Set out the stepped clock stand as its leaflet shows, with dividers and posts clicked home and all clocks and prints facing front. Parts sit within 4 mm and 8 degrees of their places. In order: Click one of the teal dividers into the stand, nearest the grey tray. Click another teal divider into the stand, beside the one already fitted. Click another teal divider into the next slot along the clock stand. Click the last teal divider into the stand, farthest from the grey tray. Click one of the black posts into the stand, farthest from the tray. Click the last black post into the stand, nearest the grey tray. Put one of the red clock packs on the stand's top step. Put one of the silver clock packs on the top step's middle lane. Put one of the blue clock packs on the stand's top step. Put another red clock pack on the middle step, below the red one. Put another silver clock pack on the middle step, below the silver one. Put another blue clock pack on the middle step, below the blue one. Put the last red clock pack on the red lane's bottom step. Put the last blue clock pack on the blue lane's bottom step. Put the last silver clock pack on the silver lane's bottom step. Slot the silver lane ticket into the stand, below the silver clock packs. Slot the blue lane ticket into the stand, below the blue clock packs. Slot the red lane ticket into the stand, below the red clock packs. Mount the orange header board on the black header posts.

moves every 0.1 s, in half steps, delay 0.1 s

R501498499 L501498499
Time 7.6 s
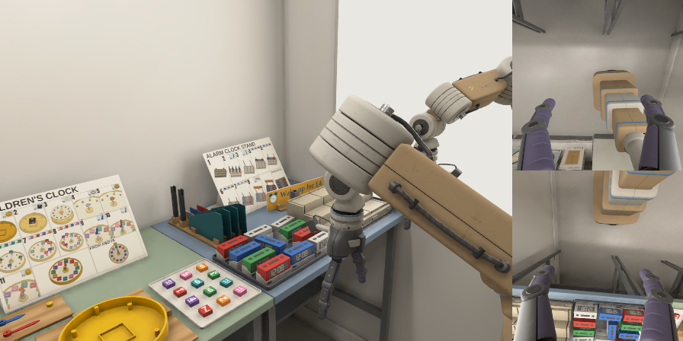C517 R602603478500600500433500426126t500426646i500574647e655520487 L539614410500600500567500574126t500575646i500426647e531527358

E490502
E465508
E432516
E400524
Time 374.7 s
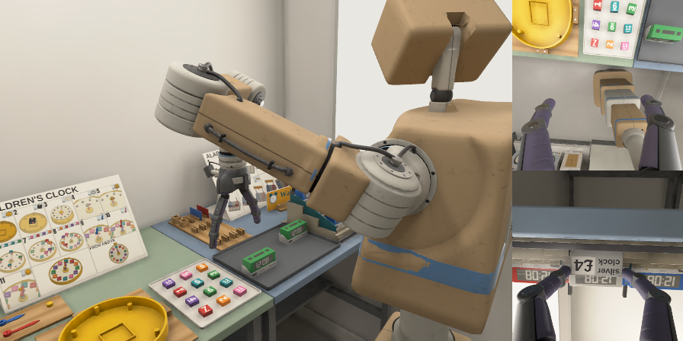C517 R600649580434519573426499433075t500451646i500543647e662586529 L486593442500600499561500579126t500575646i500426647e476515391

R500498498495500493500
R500498500493498491500
R500496500493498493500
hold
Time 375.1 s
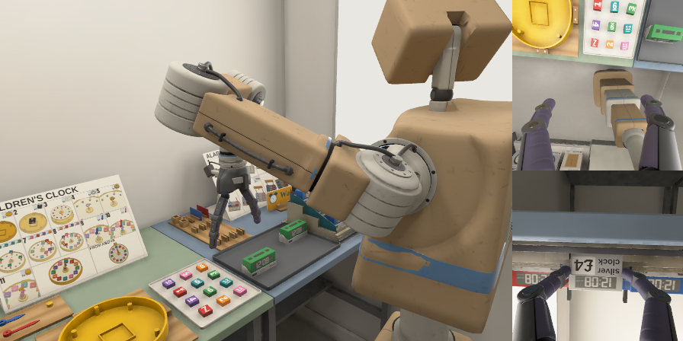C517 R600650580435526571426500432075t500451646i500543647e664581531 L486593442500600499561500579126t500575646i500426647e476515391

hold
hold
hold
hold
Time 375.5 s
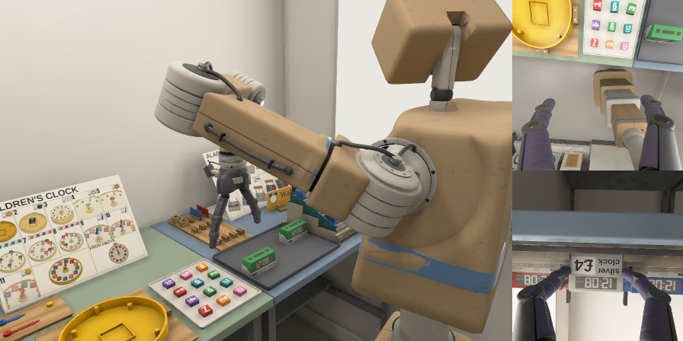C517 R600649580435527571426499432075t500451646i500543647e664581532 L486593442500600499561500579126t500575646i500426647e476515391

R502496498
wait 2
Ri500489499
Rt500504500i500495500
Rt500499500i500501500
Rt500497500i500502500
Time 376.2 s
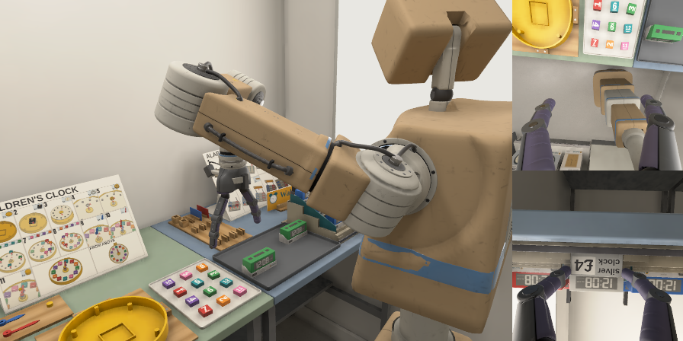C517 R601649580435527571426499432077t500451646i500544647e664581532 L486593442500600499561500579126t500575646i500426647e476515391

Rt500495500i500504500
Rt500494500i500508500
Rt500497500
Rt500501500i500505500
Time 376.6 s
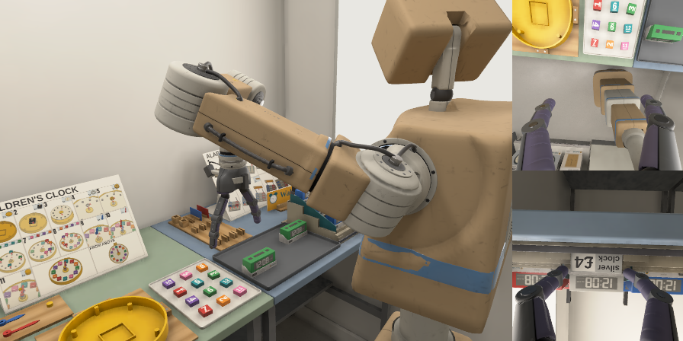C517 R601649580435527571426499432089t500445646i500551647e664581532 L486593442500600499561500579126t500575646i500426647e476515391

hold
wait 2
R500478496
R505460492
R517450476
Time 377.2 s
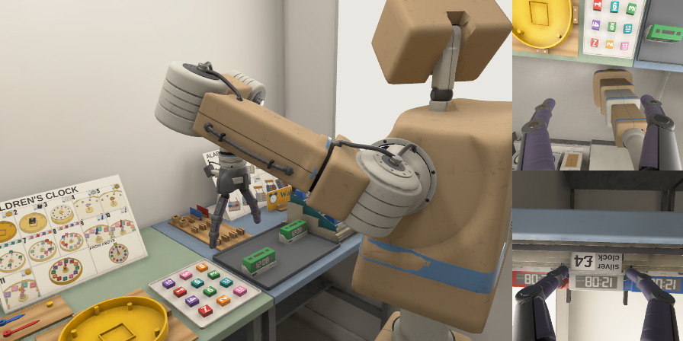C517 R601648580435527571426499432088t500447646i500552647e664579532 L486593442500600499561500579126t500575646i500426647e476515391

R525448459498498498500
R513452457488484485500
R496454463477468469500
R484456464472462461500
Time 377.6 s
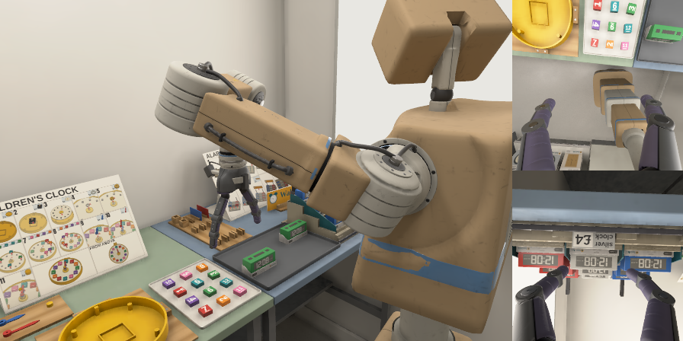C517 R604638574433534567429500429088t500447646i500552647e668566535 L486593442500600499561500579126t500575646i500426647e476515391

R478458463470460458500
R474460461474456459500e484360498
R472464461479452457500
R470470462485450458500
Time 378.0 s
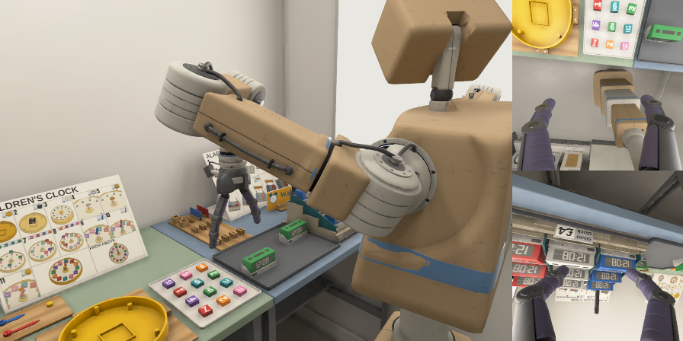C517 R598630564434567534457503410088t500447646i500552647e666529538 L486593442500600499561501579126t500575646i500426647e476515391

R472474467492448461500
R470476466496446461500e461460510
R468478464497446459500e450472518
R466480466496446461500e433478527
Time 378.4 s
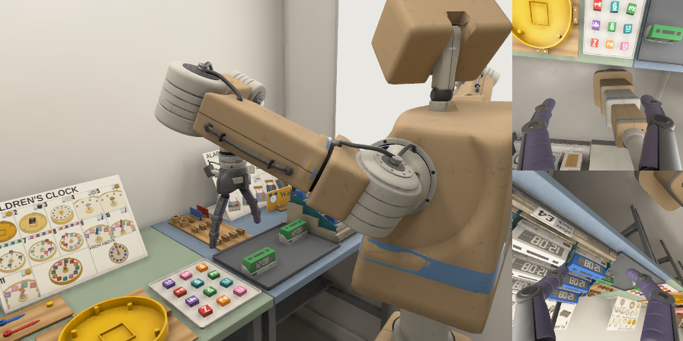C517 R593626557446583510490506401088t500447646i500552647e661521538 L486593442500600499561501579126t500575646i500426647e476515391

R465480468498448464500e408472528
R461484467502444468500e389464524
R462488465507442473500
R462490465510442479500
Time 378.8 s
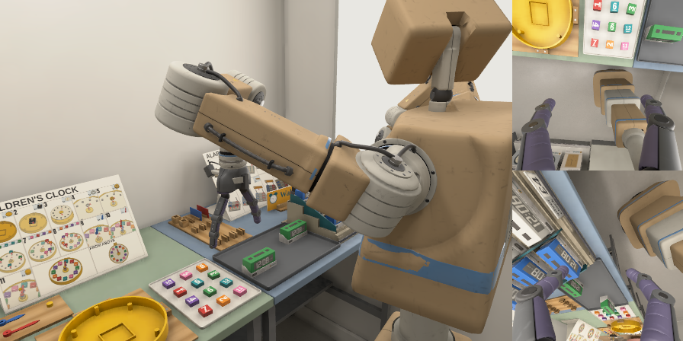C517 R586624550470595493531503405088t500447646i500552647e643515543 L486593442500600499561501579126t500575646i500426647e476515391

R462492464514440483500e411486502
R464494466514440485500e433506505
R467496470514440485500e433512505
R469496472512448487500e437512503
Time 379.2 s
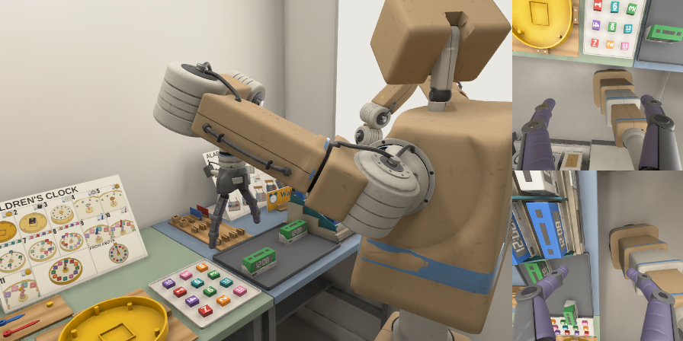C517 R578623543488599493570503428088t500447646i500552647e624511544 L486593442500600500561500579126t500575646i500426647e476515391

R473496475511456489500e444512500
R480498480509466491500e456514499
R485498486507476495500e470514501
R493496493502488496500e484508502
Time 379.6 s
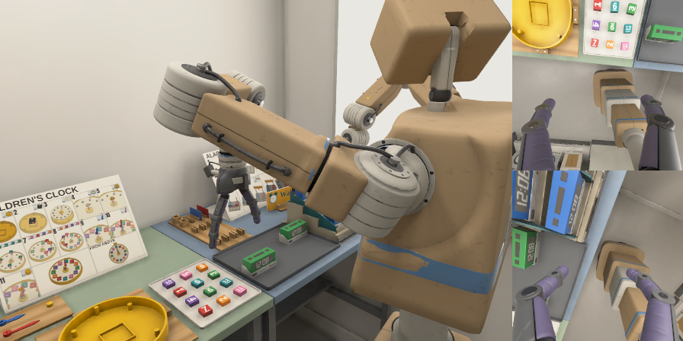C517 R572623538498600498590501456088t500447646i500552647e613513544 L486593442500600499561500579126t500575646i500426647e476515391

R498496496
hold
hold
hold
B500498503
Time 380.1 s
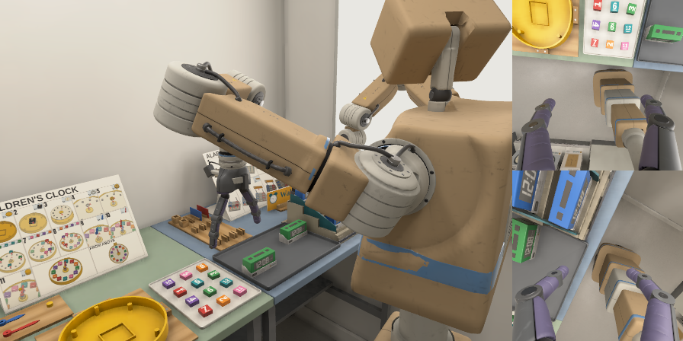C517 R571623538500600499592500461088t500447646i500552647e611514544 L486593442500600499561500579126t500575646i500426647e476515391

B499495510
B499491518
B498487525
B498484532
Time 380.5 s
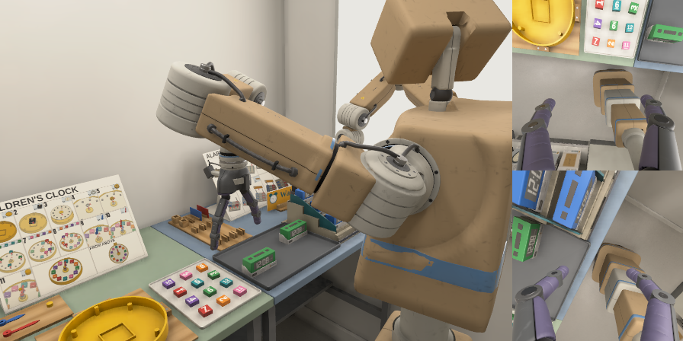C517 R569623539500600499593500464088t500447646i500552647e607514548 L487593440500600500558500581126t500575646i500426647e481515388

B498481539
B498477546
B498474551
B497471557
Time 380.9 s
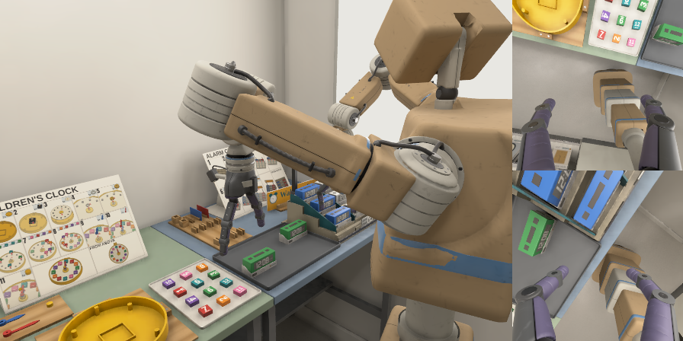C517 R560623543500600499597500476088t500447646i500552647e597514557 L491593434500600500547500588126t500575646i500426647e492515381

B497468563
B497466566
B497464571
B498462575
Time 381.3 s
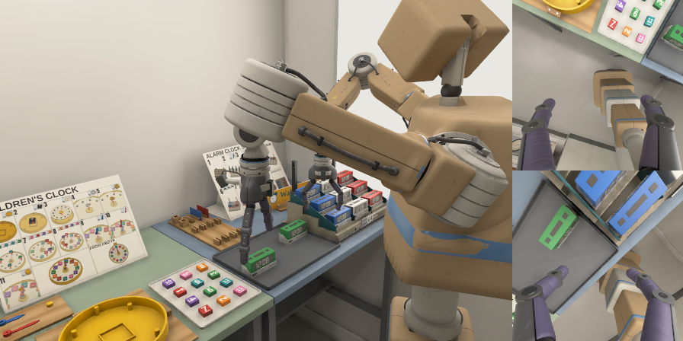C517 R547623546500600499600500495088t500447646i500552647e579514567 L500593427500600500530500596126t500575646i500426647e512515374

B498460580
B497459581
B497458583
B497458584
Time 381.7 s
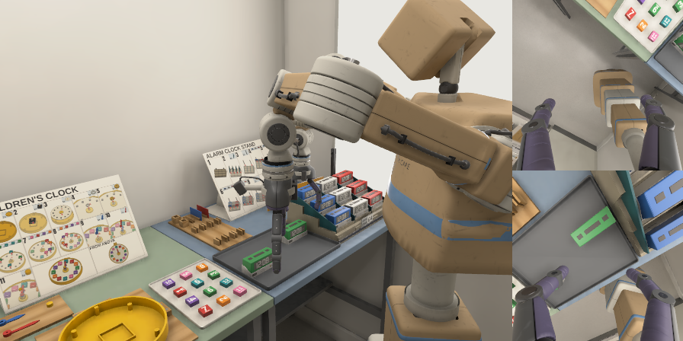C517 R529623547501600500598500520088t500447646i500552647e554514575 L512593420500600500506500600126t500575646i500426647e537515372

B497458583
B498458583
B498459582
B497458582
